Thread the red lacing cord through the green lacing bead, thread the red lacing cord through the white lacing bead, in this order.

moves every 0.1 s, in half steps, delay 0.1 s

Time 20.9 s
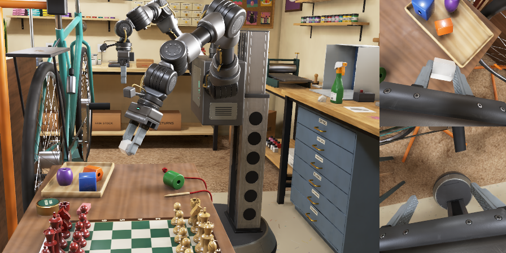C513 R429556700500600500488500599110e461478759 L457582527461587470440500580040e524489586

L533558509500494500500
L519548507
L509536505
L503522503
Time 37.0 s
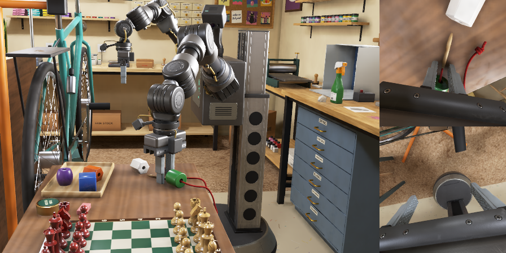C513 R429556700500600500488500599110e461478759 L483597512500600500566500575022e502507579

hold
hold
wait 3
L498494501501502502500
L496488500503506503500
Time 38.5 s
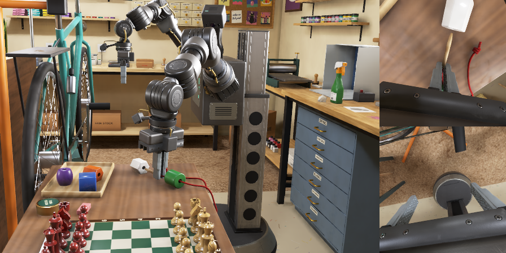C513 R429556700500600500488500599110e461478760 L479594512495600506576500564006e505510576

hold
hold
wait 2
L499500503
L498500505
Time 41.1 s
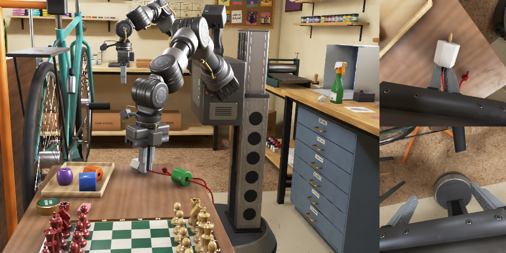C513 R429556700500600500488500599110e461478759 L469594525495600506577500564015e498502583

hold
hold
L502492499
L503480497
L501460497
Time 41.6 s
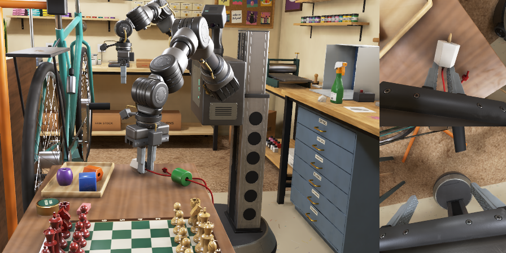C513 R429556700500600500488500599110e461478760 L469594524495600506577500564019e498502583

L497448503499500498500
L485452520497500497500
L471464537496500495500
L457480555493500494500
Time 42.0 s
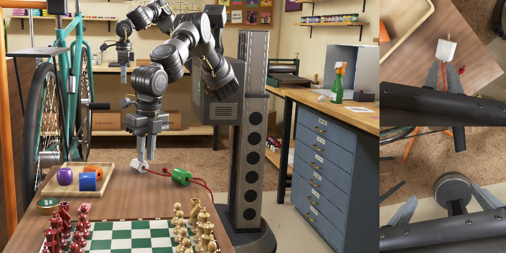C513 R430556700500600500488500599110e461478759 L468585525496600505577500564019e498498586

L447494563493500494500e461466550
L453514556494500496500e476476535
L466528542496500495500e491492513
L485542520e499508494
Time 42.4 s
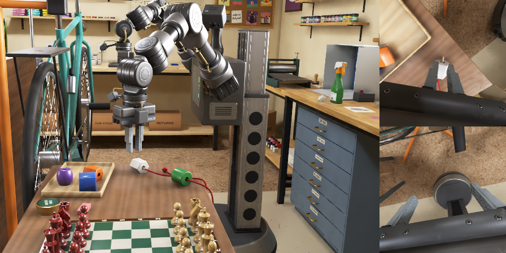C513 R429556700500600500488500599110e461478759 L459584536499600501577500564019e492491595

L498548505e503518481
L507540492
L510524489
L510510489
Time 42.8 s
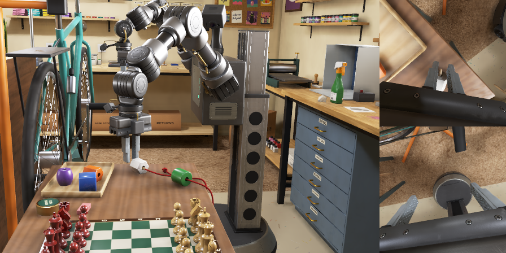C513 R429556700500600500488500599110e461478759 L458592538500600500577500564019e492494593

L508502490
hold
hold
hold
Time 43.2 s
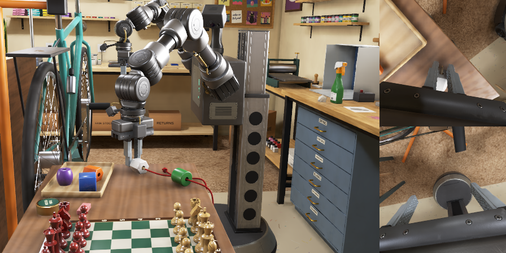C513 R429556700500600500488500599110e461478760 L459594536500600500577500564019e492495591

L501500502500500500481
hold
hold
hold
hold
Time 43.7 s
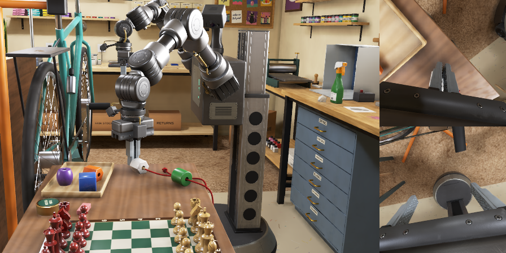C513 R429556700500600500488500599110e461478760 L459594536500600500577500564005e492495591

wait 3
L495498504
L490498511
L479498527
L469498538e499490512
L463498545e500490511
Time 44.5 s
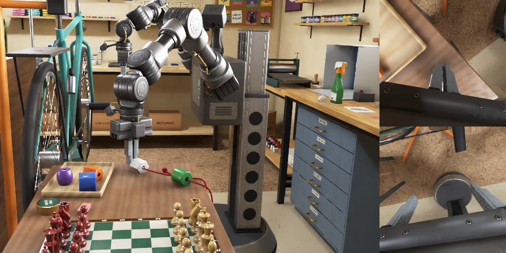C513 R429556700500600500488500599110e461478759 L457594539500600500577500564005e491494593

L460498548e500492509
L458496554e498490510
L452492559e498490510
L449488562e498492510
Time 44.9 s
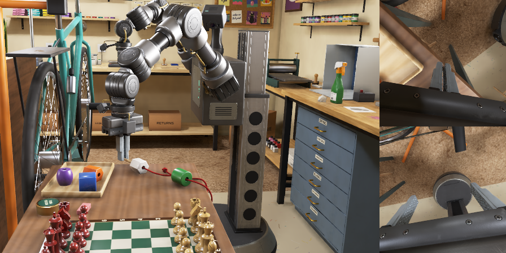C513 R429556700500600500488500599110e461478759 L449593548500600500577500564005e491493594

L450486560e495498509
L453486547500492500500e493502503
L460486529500478500500e492510497
L471484489500450500500e496530476
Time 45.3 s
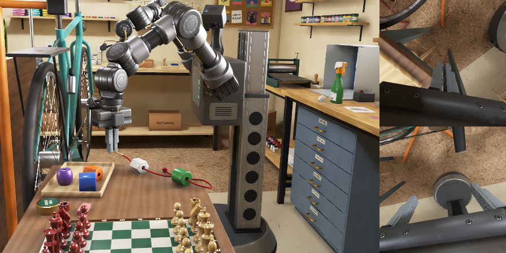C513 R429556700500600500488500599110e461478759 L439591559500600500576500565005e490492596

L479484453500422500500e493546466
L488484424500402500500e482552469
L492484414500396500500e469552481
L503486413498394501500e468554483
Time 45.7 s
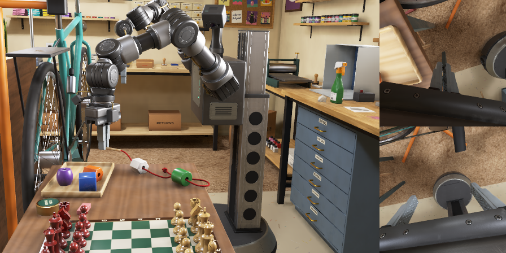C513 R429556700500600500488500599110e461478760 L435588552500600500538500593005e488499591

L514486415498392501500e469554485
L525490414498394501500e471560484
L533492413500394500500e467566486
L536494420500398500500e481560482
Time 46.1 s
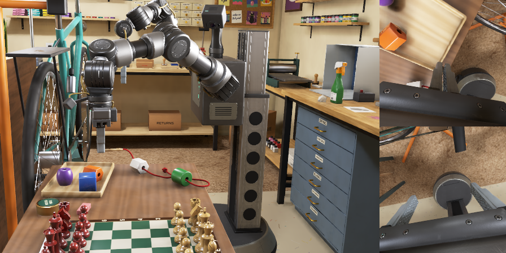C513 R429556700500600500488500599110e461478760 L437585535500600500465500594005e482511588

L539494430499402503500e504540479
L546498442499400507500e532514473
L556500449499396512500
L560504453500396515500
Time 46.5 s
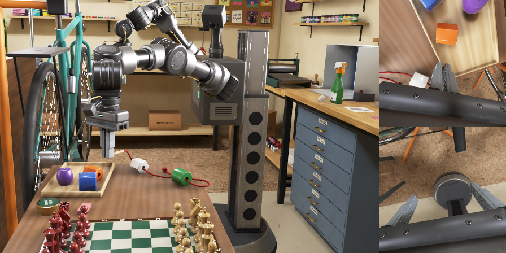C513 R429556700500600500488500599110e461478760 L445584521498600500413498549005e481520584

L556508459503402516500
L545522469505424511500
L530536478503450507500
L516546486502476504500
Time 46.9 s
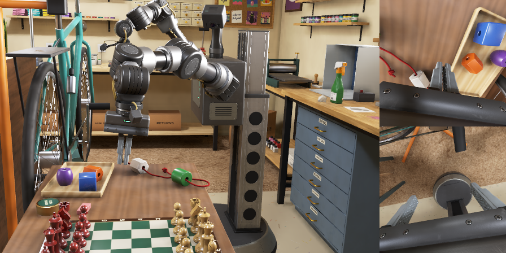C513 R429556700500600500488500599110e461478760 L456586512488599497402488485005e492522577

L507546490
L502534495e511512491
L500520496e509502496
L499508498
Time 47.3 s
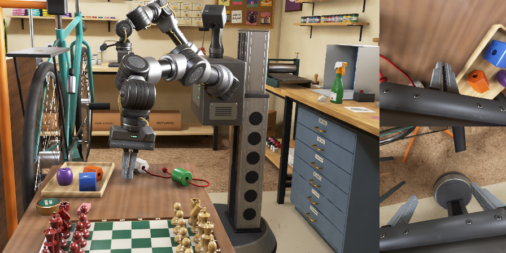C513 R429556700500600500488500599110e461478760 L458595510487599497404487474005e495526574

hold
hold
hold
L501498502500500500519
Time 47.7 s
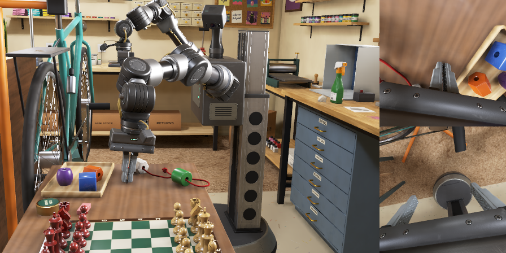C513 R429556700500600500488500599110e461478759 L458596510487599497404487474005e496526574

hold
hold
hold
L501494502
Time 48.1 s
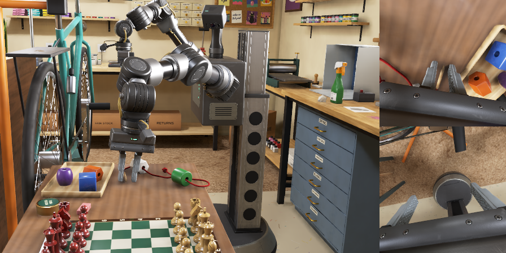C513 R429556700500600500488500599110e461478759 L458596510487599497404487474024e496525574

L502484504
L505468511
L511452524
L519436542499500498540
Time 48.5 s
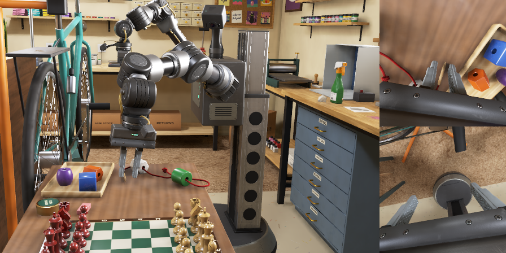C513 R429556700500600500488500599110e461478759 L459592511487599497404487474024e497523574

L527428560499500498540
L535426572500500500540e596422505
L536432576502500499531e597422516
L533446564e573434522
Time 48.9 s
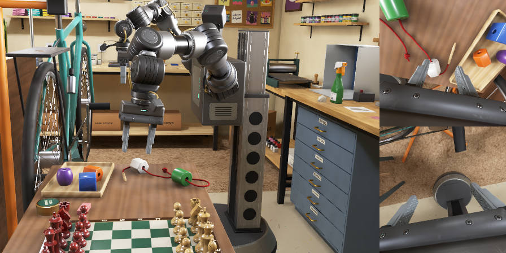C513 R429556700500600500488500599110e461478759 L464578523487599496404486474061e511510575

L523460547e547450523
L515476528e528468518
hold
hold
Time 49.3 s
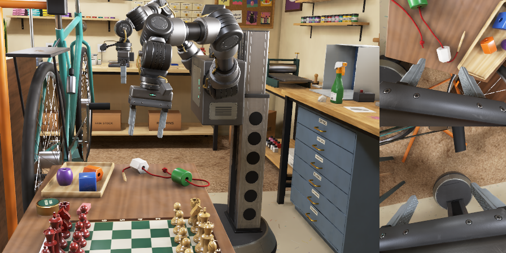C513 R429556700500600500488500599110e461478759 L468571531488599496404487474070e522499579

L500500500500500500500
hold
hold
hold
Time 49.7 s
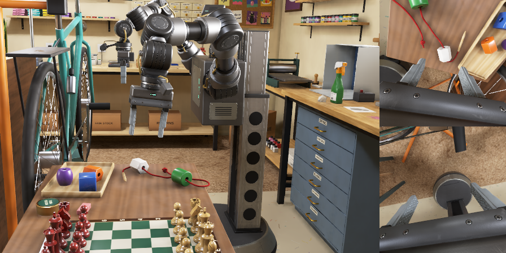C513 R429556700500600500488500599110e461478759 L468571531488599496404487474070e523499579

hold
hold
hold
hold
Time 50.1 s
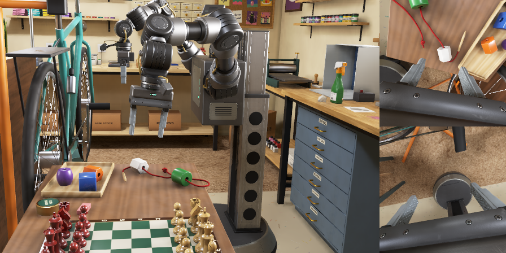C513 R429556700500600500488500599110e461478759 L468571531488599496404487474070e523499579

hold
hold
hold
hold
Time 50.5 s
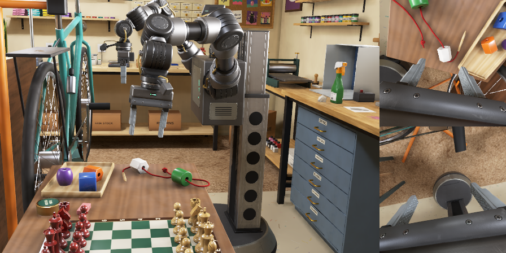C513 R429556700500600500488500599110e461478759 L468571531488599496404487474070e523499579

done
